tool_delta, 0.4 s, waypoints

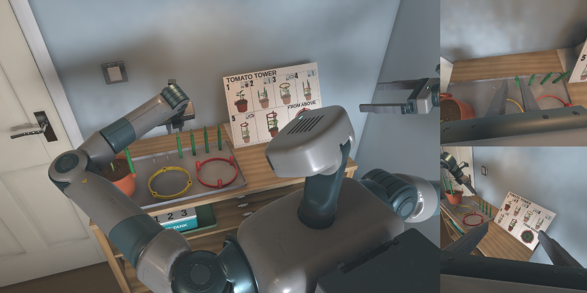R 454 539 878, -69 37 62, 65 -8 76, 128. L -201 693 968, -17 81 57, 96 -1 29, 30. Base. Camera 881, -3 63 77, 100 5 0

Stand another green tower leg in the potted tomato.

R500500500500500500500 L498510575500502501500 B500500500
